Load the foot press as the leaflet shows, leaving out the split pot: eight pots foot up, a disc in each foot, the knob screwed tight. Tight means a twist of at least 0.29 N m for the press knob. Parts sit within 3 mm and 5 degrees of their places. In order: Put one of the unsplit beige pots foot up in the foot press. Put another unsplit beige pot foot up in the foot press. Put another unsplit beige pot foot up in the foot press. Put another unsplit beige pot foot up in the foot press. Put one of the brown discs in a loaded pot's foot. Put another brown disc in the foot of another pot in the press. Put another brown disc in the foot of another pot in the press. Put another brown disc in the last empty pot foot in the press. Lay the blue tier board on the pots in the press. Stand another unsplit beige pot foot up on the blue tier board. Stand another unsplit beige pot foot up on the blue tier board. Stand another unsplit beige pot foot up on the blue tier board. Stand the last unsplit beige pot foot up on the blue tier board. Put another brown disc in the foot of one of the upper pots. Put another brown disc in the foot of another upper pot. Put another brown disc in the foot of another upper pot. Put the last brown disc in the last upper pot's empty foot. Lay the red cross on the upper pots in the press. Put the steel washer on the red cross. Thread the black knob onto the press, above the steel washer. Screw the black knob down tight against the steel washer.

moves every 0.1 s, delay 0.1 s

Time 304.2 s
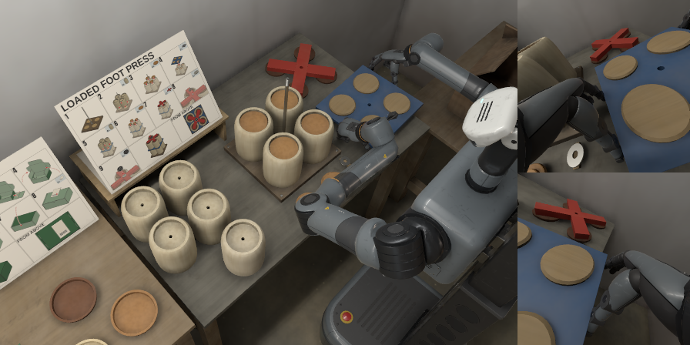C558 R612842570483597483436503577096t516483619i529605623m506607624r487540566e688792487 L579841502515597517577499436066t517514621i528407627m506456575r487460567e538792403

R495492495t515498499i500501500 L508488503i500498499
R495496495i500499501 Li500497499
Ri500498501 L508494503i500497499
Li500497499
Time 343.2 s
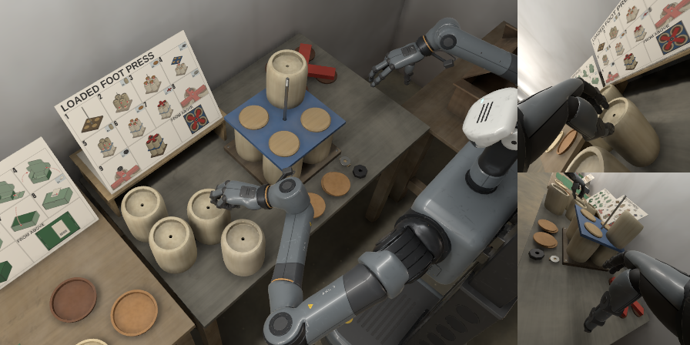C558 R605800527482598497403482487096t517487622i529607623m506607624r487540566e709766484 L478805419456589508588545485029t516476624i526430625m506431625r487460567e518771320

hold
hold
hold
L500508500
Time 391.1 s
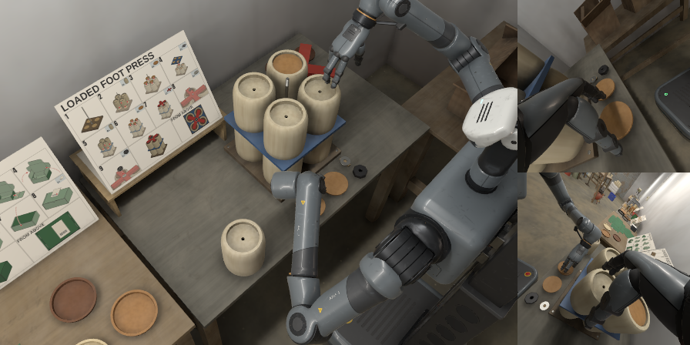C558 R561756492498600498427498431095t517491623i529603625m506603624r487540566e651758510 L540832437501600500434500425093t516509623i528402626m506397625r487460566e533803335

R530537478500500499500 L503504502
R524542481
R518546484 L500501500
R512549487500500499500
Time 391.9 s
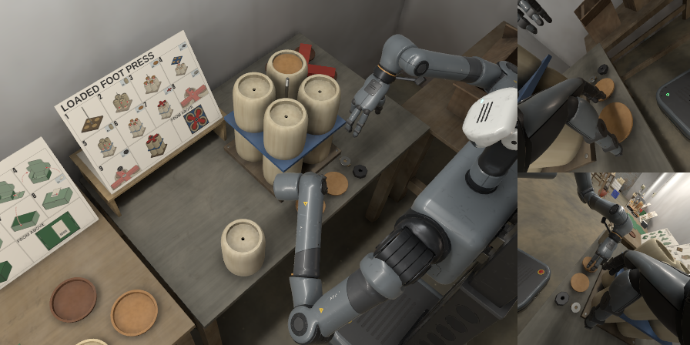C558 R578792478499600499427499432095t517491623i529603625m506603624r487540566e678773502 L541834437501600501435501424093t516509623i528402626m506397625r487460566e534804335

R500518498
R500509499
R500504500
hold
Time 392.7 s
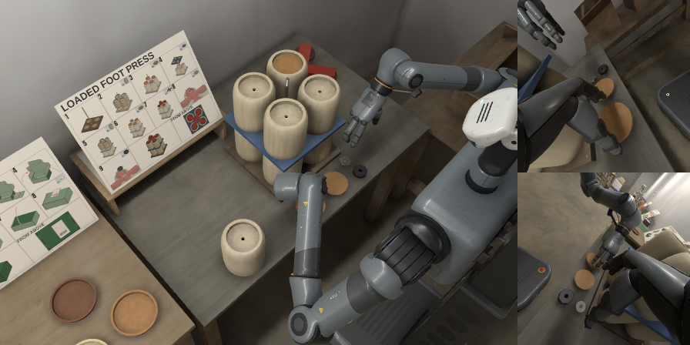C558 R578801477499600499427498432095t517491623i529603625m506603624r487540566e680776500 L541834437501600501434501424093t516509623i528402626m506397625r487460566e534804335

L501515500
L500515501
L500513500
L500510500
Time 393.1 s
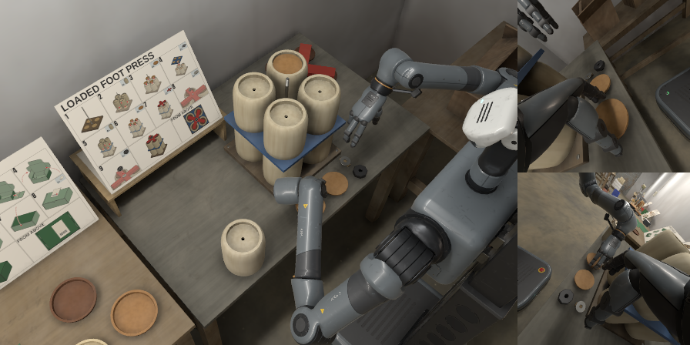C558 R578801477499600499427499432095t517491623i529603625m506603624r487540566e680776500 L542841438501600500434501424093t516509623i528402626m506397625r487460566e535805334

L500506500
hold
hold
Lt500497501i500498499m500502500
Lt500491501i500504499m500507500
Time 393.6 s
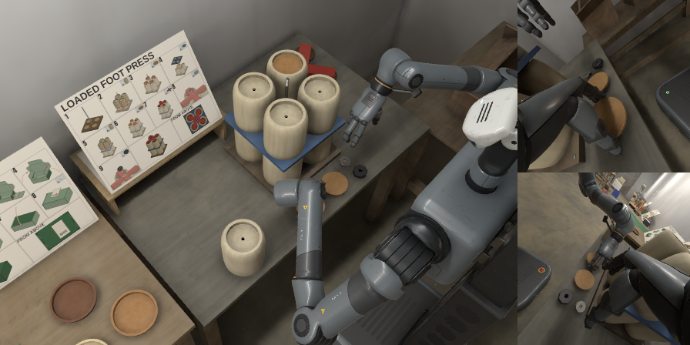C558 R578801477499600499427499432095t517491623i529603625m506603624r487540566e680776500 L542843438501600501434501424093t516509623i528402626m506397625r487460566e536805334

Lt500488501i499507499m500511500
Lt500489500m500511500
Lt500500501i500496500m500499500
Lt501493502i500498501m500500499r500500498
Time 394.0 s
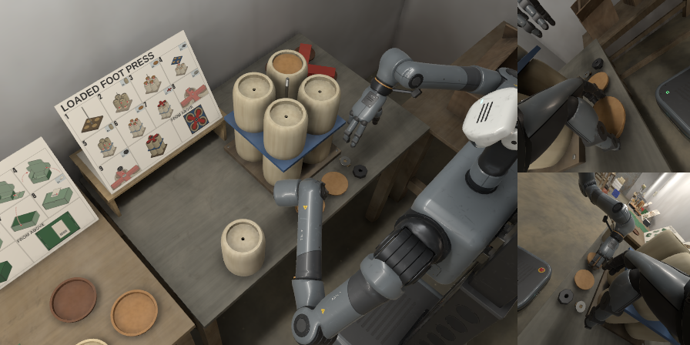C558 R578801477499600499427499432095t517491623i529603625m506603624r487540566e680776500 L542843438501600501434501424081t516503624i528406625m506405625r487460566e536805334

Lt501486502i500503502m500503500r500500497
Lt501486501m500506500
Li500506501m500508501r500500497
Lt500489501m500509500r500500497
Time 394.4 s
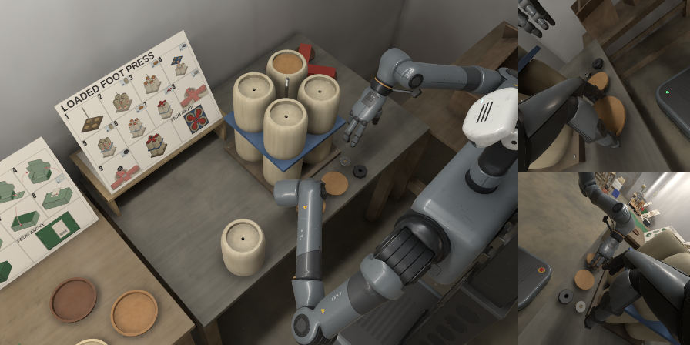C558 R578801477499600499427499432095t517491623i529603625m506603624r487540566e680776500 L542843438501600501434501424081t517499625i528402626m506403625r487460563e536805334

hold
Lt500488501r500500497
Lt500487501
L500499500
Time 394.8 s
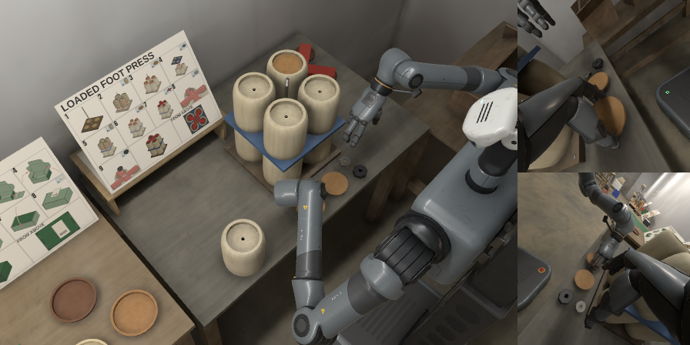C558 R578801477499600499427499432095t517491623i529603625m506603624r487540566e680776500 L542843438501600501434501424080t517500625i528404626m506404625r487460560e536805334

L500493500r500499498
L499485499
L495478497
L489472495r500499499
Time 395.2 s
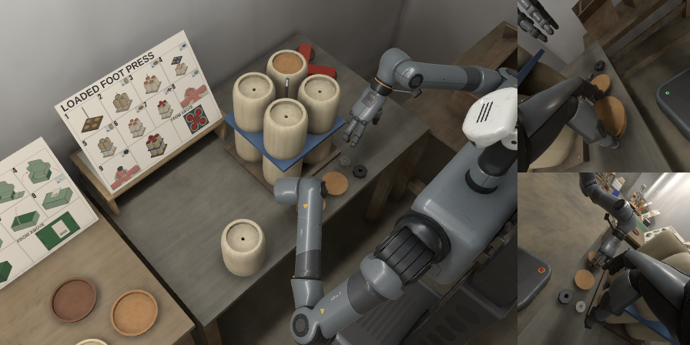C558 R578801477499600499427498432095t517491623i529603625m506603624r487540566e680776500 L541838437501600501434501424080t516500625i528404626m506404625r487459558e535804334

L484465492e491492499
L481458490
L479454490
L478453491
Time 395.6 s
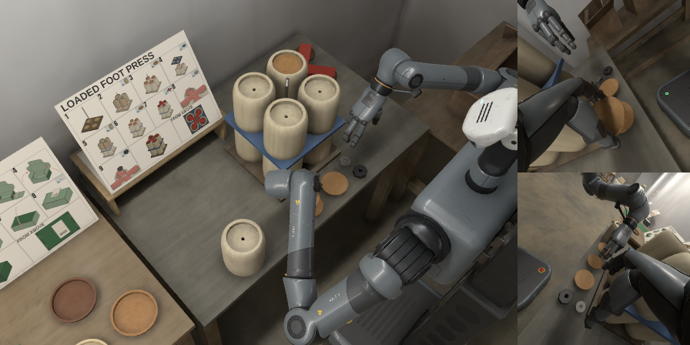C558 R578801477499600499427498432095t517491623i529603625m506603624r487540566e680776500 L534822434501600501435501424080t516500625i528404626m506404625r487458557e531801333

L477453491
L477452492
L477452494
L477452495
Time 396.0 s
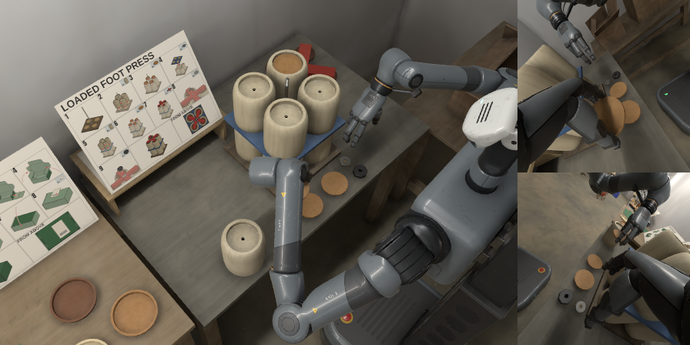C558 R578801477499600499427498432095t517491623i529603625m506603624r487540566e680776500 L524802430501600501435501424080t516500625i528404626m506404625r487458557e524794335

L476453496
L476453498e480473512
L475454501e479466511
L474454505e479459510
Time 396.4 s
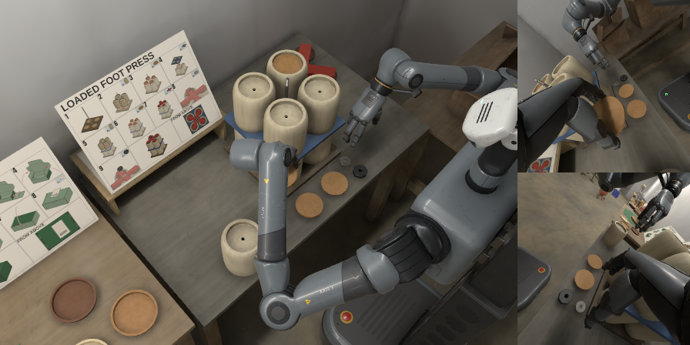C558 R578801477499600499427499432095t517491623i529603625m506603624r487540566e680776500 L514781428501600501434501424080t516500625i528404626m506404625r487458557e515784340

L475459512e481460515
L476464520e485468525
L478469530e488474535
L481473538e490469537
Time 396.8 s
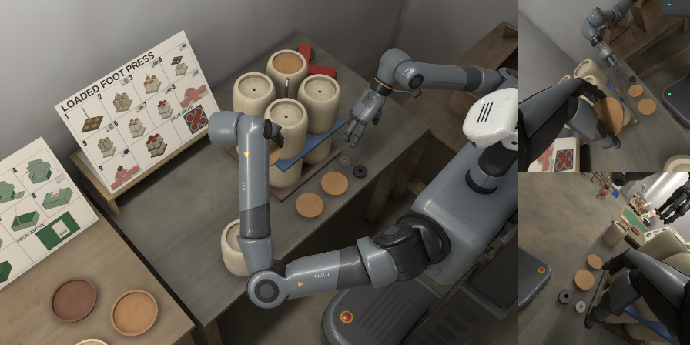C558 R578801477499600499427499432095t517491623i529603625m506603624r487540566e680776500 L503764435501600500434501425079t516500625i528405626m506403625r487458557e507768347

L484478544e494471539
L488482548
L493487551
L497491553
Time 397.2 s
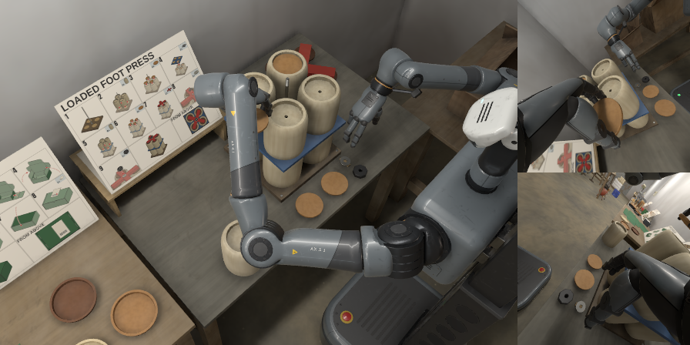C558 R578801477499600499427499432095t517491623i529603625m506603624r487540566e680776500 L497755454502600500434501425079t516500625i528405626m506403625r487458557e504756366

L500495554
L501498554
L502503552
L502508548
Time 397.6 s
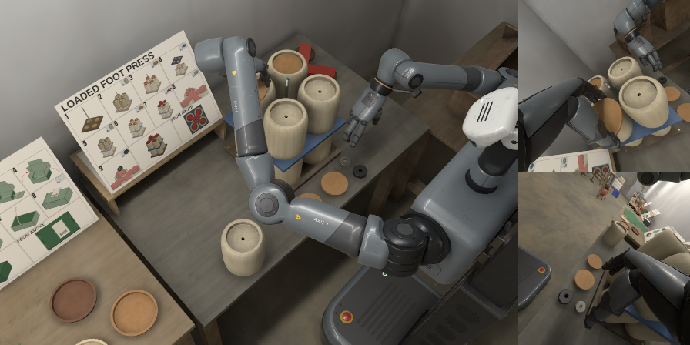C558 R578801477499600499427499432095t517491623i529603625m506603624r487540566e680776500 L496753477502600500434501425079t516500625i528405626m506403625r487458557e509747387

L501514539
L501519528
L500521515
L499519506
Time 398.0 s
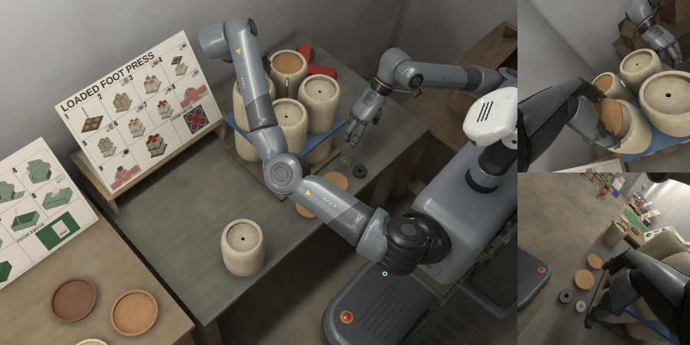C558 R578801478499600499427499432095t517491623i529603625m506603624r487540566e680776500 L497759491501600500434500425079t516500625i528405626m506403625r487458557e517741402

L500516502
L500513500
L500507500
L500503500
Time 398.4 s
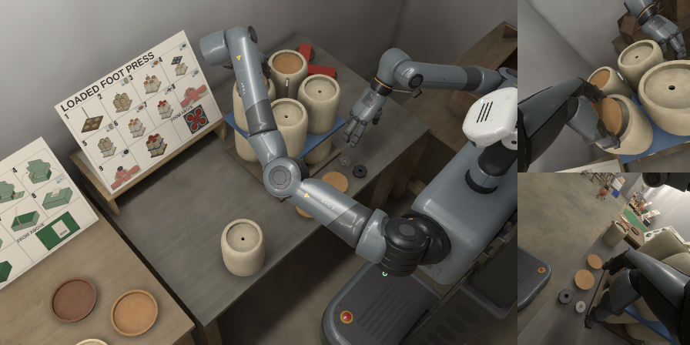C558 R578801477499600499427499432095t517491623i529603625m506603624r487540566e680776500 L497765492501600500434501425079t516500625i528405626m506403625r487458557e517745402

hold
hold
L501501499i500503500m500509501r500499499
L503501498
L504501497
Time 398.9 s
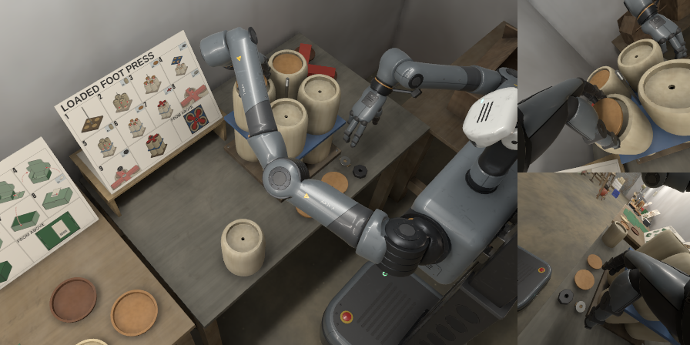C558 R578801477499600499427498432095t517491623i529603625m506603624r487540566e680776500 L497765492501600500434501425079t516500625i528405626m506403625r486458557e517746402

L504501497
hold
hold
hold
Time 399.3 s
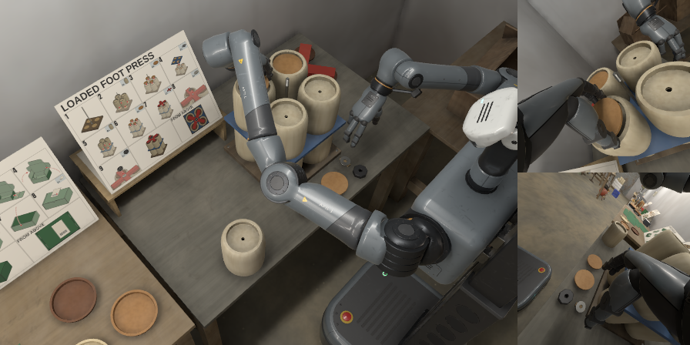C558 R578801477499600499427498432095t517491623i529603625m506603624r487540566e680776500 L498765491501600501434501424079t516500625i528405626m506403625r486457556e516748400

L501501499
hold
L501501499
hold
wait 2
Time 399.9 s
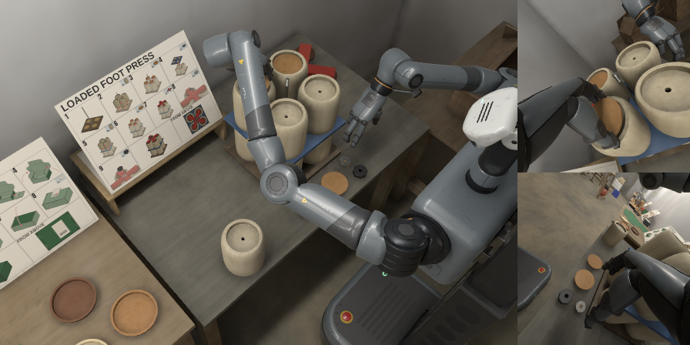C558 R578801477499600499427498432095t517491623i529603625m506603624r487540566e680776500 L498765491501600501434501425079t516500625i528405626m506403625r486457556e515748400

R496505497 Lt501494500i500501500m500505500
R492512493 Lt500501500i500501500m500501500
R488520489 Li500499500m500499500
R485527486 L500500500t500501500i500498500m500498500
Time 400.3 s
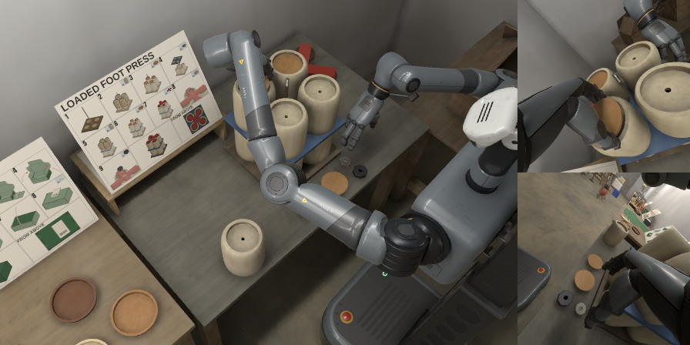C558 R576804475499600499427499432095t517491623i529603625m506603624r487540566e678777500 L498765491501600501434501425081t516502624i528405626m506403625r486457556e515748400

R483533483 L500493500t500501500i500497500m500497500
R482538480 L501484499t500502500m500497500
R482540479 L502476494t500503500i500498500m500497500r500501501
R483538478 L504473488t500504500i500497500r500501505
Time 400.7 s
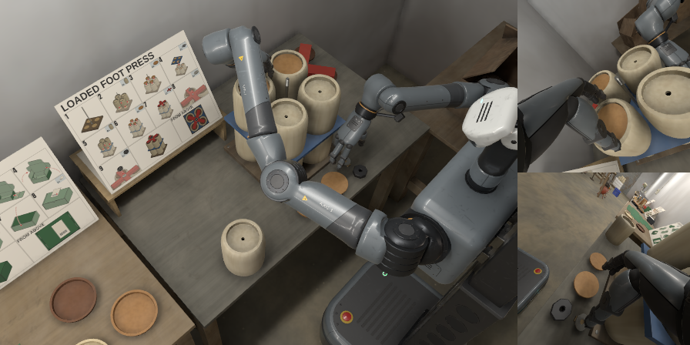C558 R568819467500600499427499432095t517491623i529603625m506603624r487540566e672785499 L499761490501600500434501425087t516504624i528402626m506400625r486457556e516746401

R484534480500499501500 L507475478t501504499i500497499m500498500r500502507e488497482
R487529484 L511480469i500498499r500502507
R492520489 L514488460t501502499r500501505
R496512493 L518495453i500496499r500500504
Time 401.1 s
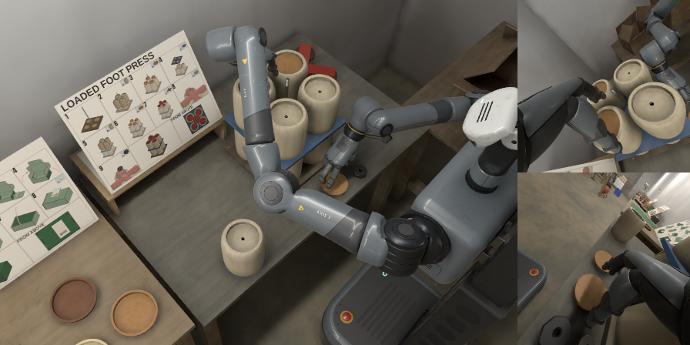C558 R562833459500600498428499431095t517491623i529603625m506603624r487540566e666793495 L502751480500600501435501424091t517508623i528402626m506397625r487460564e511745393

R499506497 L520501450500501499500r500500502
L520505450499502499500t500501500
R500500500 L519509451499502499500
L518513452499502499500e495516454
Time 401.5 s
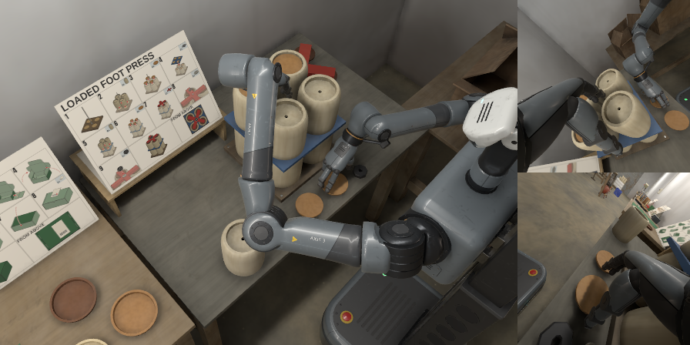C558 R562836458499600499428498431095t517491623i529603625m506603624r487540566e665794494 L510752459500600501433501425095t517509623i529398625m506397625r487460566e505755375

L516517456499502499500e499516456
L513521461499502499500
L510529466499503499500
L509539470
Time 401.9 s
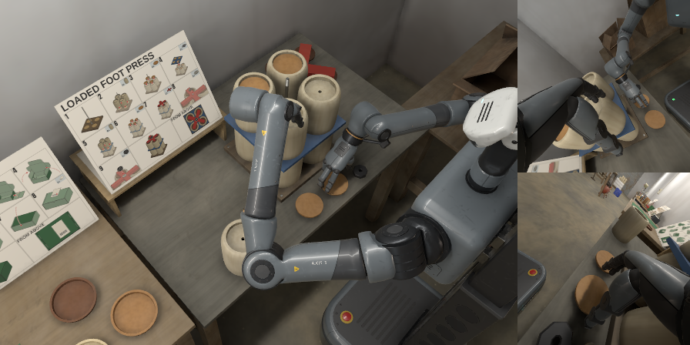C558 R561835458499600499428498431095t517491623i529603625m506603624r487540566e665794494 L517759441500600501432501427095t517509623i529398625m506397625r487460566e505762356

L507545475499502500500
L505548477499502500500
L504548480499502500500
L504548483499502500500
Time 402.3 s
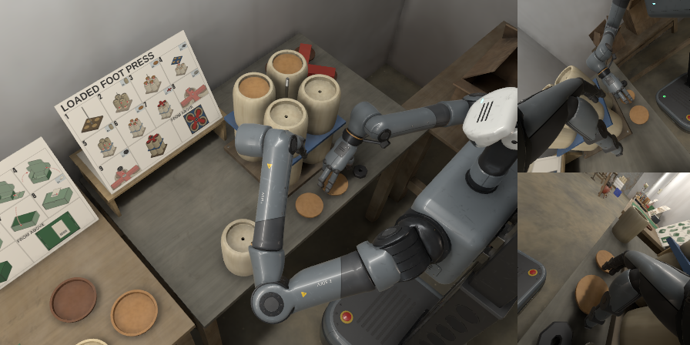C558 R561836458499600499428498431095t517491623i529603625m506603624r487540566e665794494 L520779430500600500429501429095t517509623i529398625m506397625r487460566e510772340

L503544486499502500500
L502538488
L501528492500501500500
L500518495500501500500
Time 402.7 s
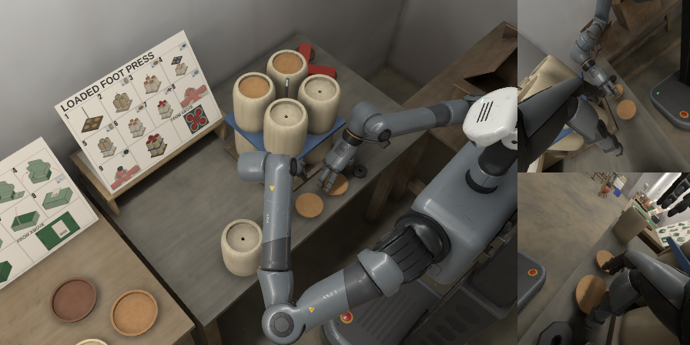C558 R561836458499600499428498431095t517491623i529603625m506603624r487540566e665794494 L521797425500600500428500431095t517509623i529398625m506397625r487460566e517779330

L500509498
L500504499
hold
hold
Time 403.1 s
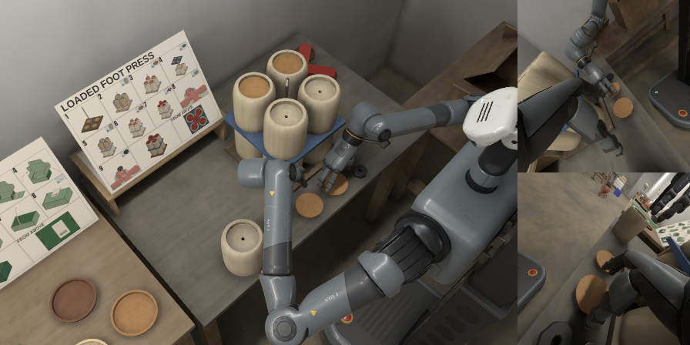C558 R561836458499600499428498431095t517491623i529603625m506603624r487540566e665794494 L521801424501600500427500431095t517509623i529398625m506397625r487460566e518781328

hold
R500506500
R499511499500501500500
R499514499
R500515500
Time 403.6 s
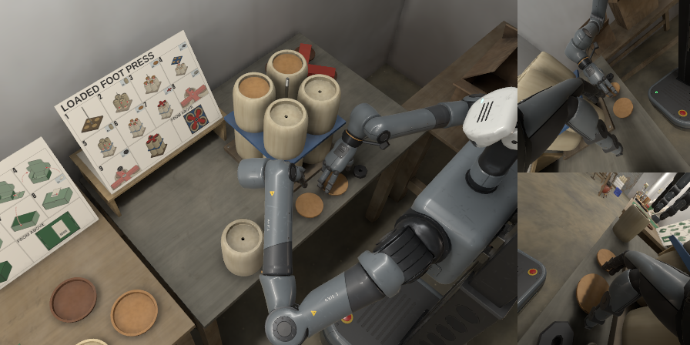C558 R561838458499600499427498431095t517491623i529603625m506603624r487540566e665795493 L521800424500600500427500431095t517509623i529398625m506397625r487460566e518781328

R500513500
R500510500
R500506500
hold
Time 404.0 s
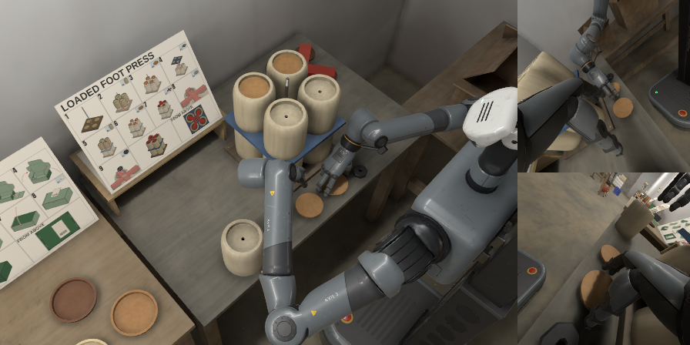C558 R561843458499600499427498432095t517491623i529603625m506603624r487540566e665797492 L521800424500600500427500431095t517509623i529398625m506397625r487460566e518780328

hold
Rt500505500i500498500m500496500
Rt500510500i499492500m500491500
Rt500513500i499489500m500487500
Rt500505500i499490499m500494500
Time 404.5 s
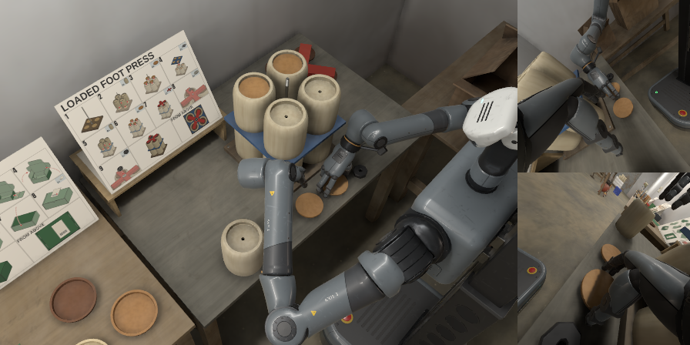C558 R561844458499600499427498432086t517496624i528599625m506598624r487540566e665797492 L521800424500600500427500431095t517509623i529398625m506397625r487460566e518780328

Rt500505501i500501500m500499500
Rt500511501i500499501m500496500r500500498
Rt500519502i500496502m500494501r500500497
Ri500493501m500491500
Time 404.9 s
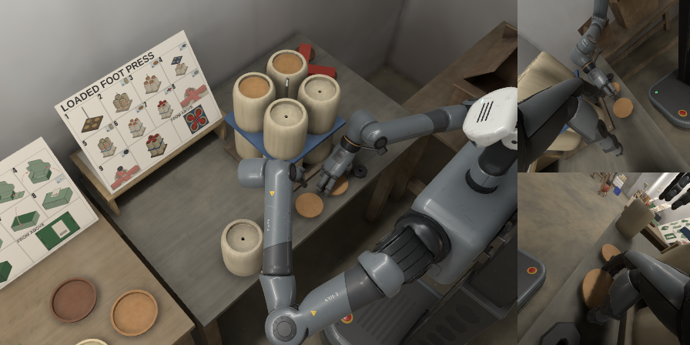C558 R561844458499600499427498432081t517499623i528597625m506596624r487540566e666797492 L521800424500600500427500431095t517509623i529398625m506397625r487460566e518780328

Rt501517501i499491501m500489500r500500497
Rr500500497
Rr500500497
Rr500500497
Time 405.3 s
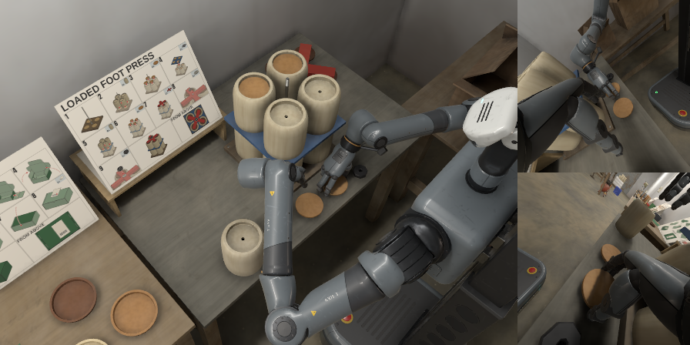C558 R561844458499600499427498432079t517500624i528596625m506596624r487540562e666797492 L521800424500600500427500431095t517509623i529398625m506397625r487460566e518780328

hold
R500499500r500501497
R500493500
R501486501
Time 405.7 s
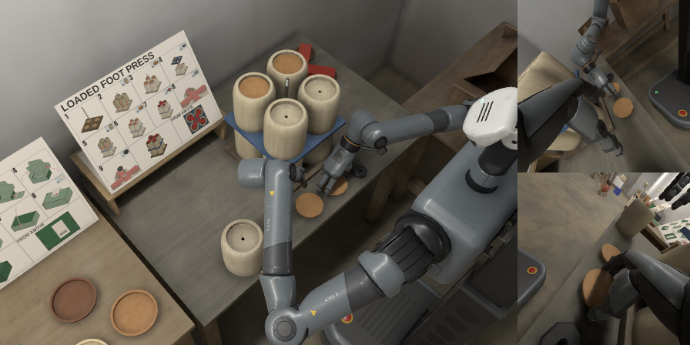C558 R561844458499600499427498432079t517500624i528596625m506596624r487540559e665797492 L521800424500600500427500431095t517509623i529398625m506397625r487460566e518780328

R502478503r500501499
R502471505
R503462507
R504455509
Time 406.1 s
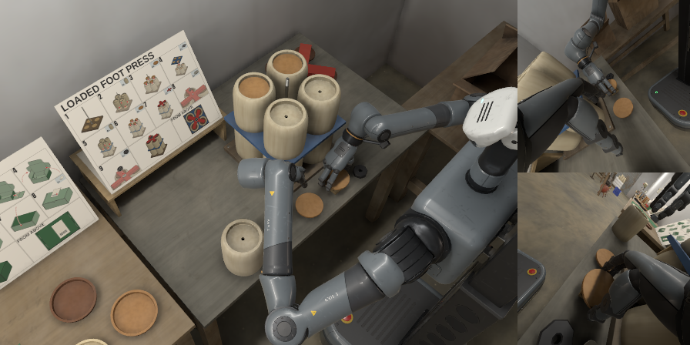C558 R562835459499600499427498432079t517500624i528596625m506596624r487542557e666794494 L521800424500600500427500431095t517509623i529398625m506397625r487460566e518780328

R505451510
R506450509499500500500
R506449509
R506449509
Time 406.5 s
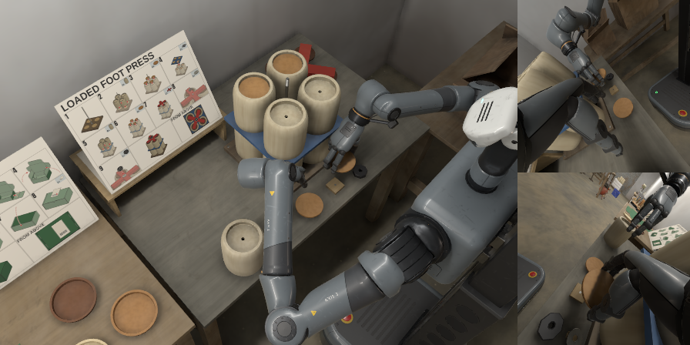C558 R564814463498600498427498432079t517500624i528596625m506596624r487542557e666786499 L521800424501600500427500431095t517509623i529398625m506397625r487460566e518781328

R506449509
R507449508
R509449507
R509449506
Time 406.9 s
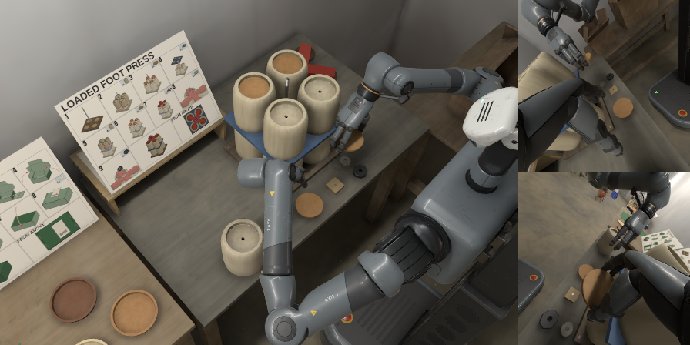C558 R567792467498600498427497432079t517500624i528596625m506596624r487542557e665777504 L521800424501600500427500431095t517509623i529398625m506397625r487460566e518781328

R507451507
R503454508
R495457513
R486459518
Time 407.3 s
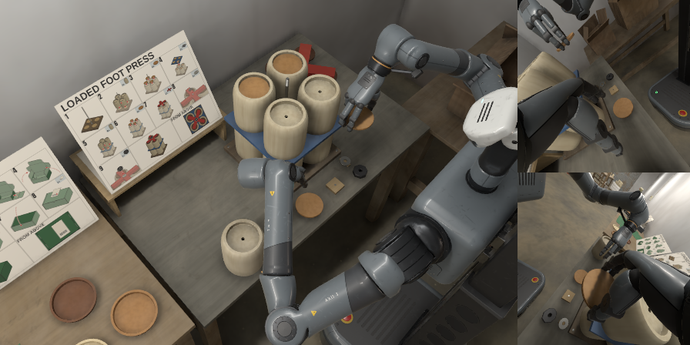C558 R570771470498600498427497432079t517500624i528596625m506596625r487542557e661769508 L521800424500600500427500431095t517509623i529398625m506397625r487460566e518781328

R477462522 L500500500
R471466525
R470475525
R471485523
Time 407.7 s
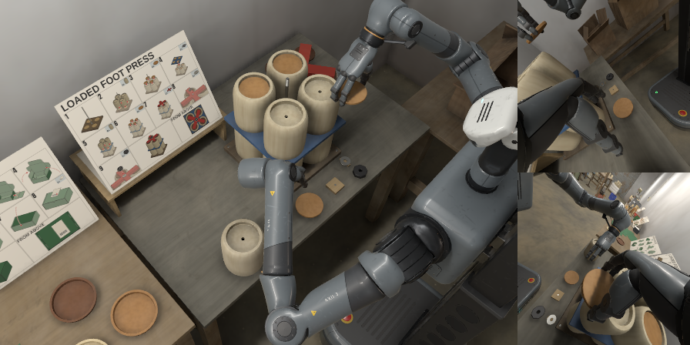C558 R561755479499600498427498431079t517500624i528596625m506596624r487542557e648760510 L521800424500600500427500431095t517509623i529398625m506397625r487460566e518780328

R473497520
R477508518
R481519514
R484525510
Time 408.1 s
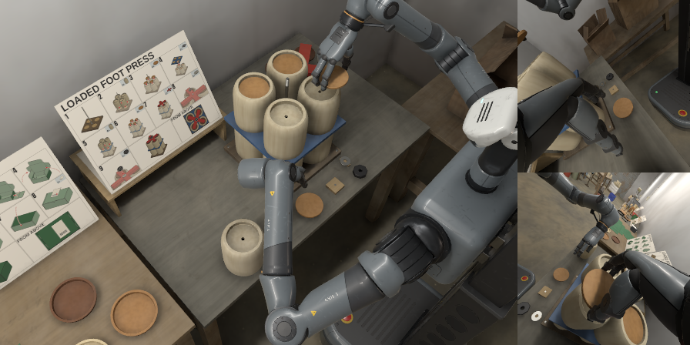C558 R549753488500600498427498431079t517500624i528596625m506596625r487542557e637756509 L521800424500600500427500431095t517509623i529398625m506397625r487460566e518780328

R490524507
R495519503
R498514501
R500511500t502517500r500501500
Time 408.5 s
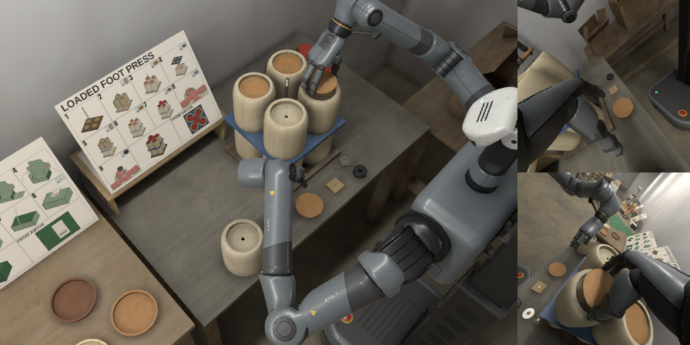C558 R544762491499600498427498432079t517500624i528596625m506596625r487542557e636760508 L521800424500600500427500431095t517509623i529398625m506397625r487460566e518780328

R500507500
hold
hold
R501501499 L504507503
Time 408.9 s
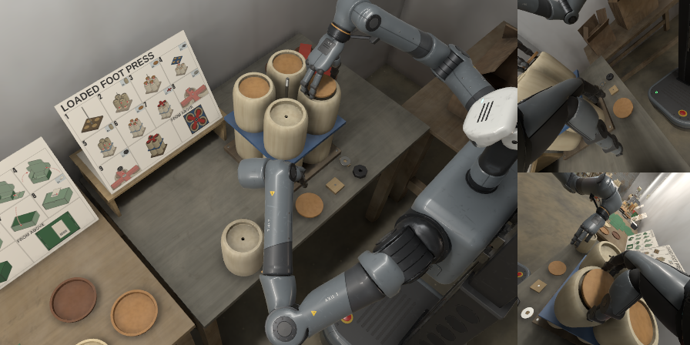C558 R544765491499600498427498432079t518500624i528596625m506596624r486543557e637762508 L521800424500600500427500431095t517509623i529398625m506397625r487460566e518780328

R501501498 L508515506
L513524510
Rt501513501i500494501m500493500 L517531514
Rt500504500i500498500m500497500 L521538516501500500500
